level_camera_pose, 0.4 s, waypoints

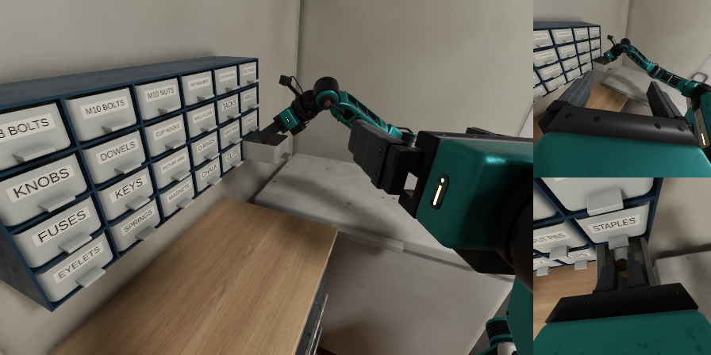R -3 264 735, -71 62 33, 42 0 91, 20. L 134 87 222, -1 11 99, 100 7 0, 94. Camera 556, 0 48 88, 100 0 0
R499566434429562533542500591020 L533522305499511599600507500094

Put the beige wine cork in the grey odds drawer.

R498572434429562533542500591000 L534522305
